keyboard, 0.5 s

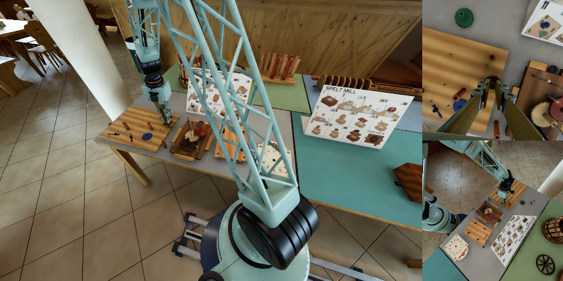R -284 606 678, 0 100 0, 99 0 -16, 17. Base. Head -30 50. Camera 671, 0 77 64, 100 0 0

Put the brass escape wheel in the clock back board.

> d54 r48 s14 q3 x8
